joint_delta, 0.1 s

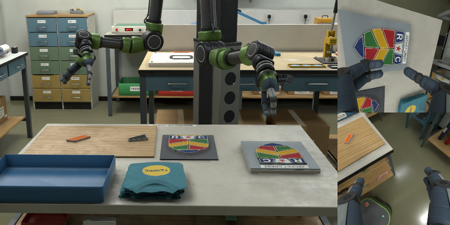R joints 11 0 99 56 -99 43, 543 -150 998, 54 36 -76, 52 -85 -2, 126, tips 0 -75 146, 12 74 147, -12 74 147. L joints 88 0 103 25 -50 143, 141 736 1005, 4 34 -94, 49 81 31, 39, tips 0 28 130, 12 -28 131, -12 -28 131. Torso joints 780. Base. Camera 1124 1880 1435, -44 -85 -27, -89 46 0

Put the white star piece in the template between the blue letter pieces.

done
